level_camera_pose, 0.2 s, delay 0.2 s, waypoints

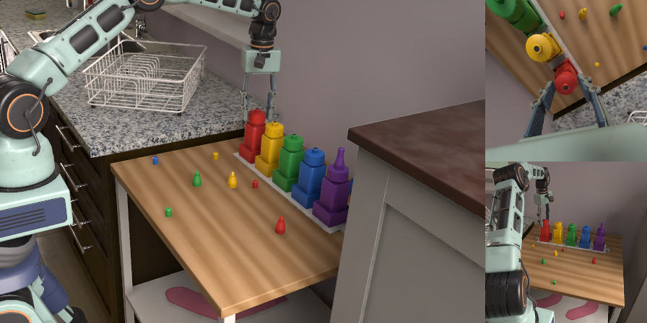R 68 553 1378, 0 100 0, -98 0 -19, 56. Base. Camera 700, 2 46 89, 100 -5 0
R517638595500600500402500481056 B500500500

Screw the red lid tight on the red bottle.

R517638595500600500449500414056
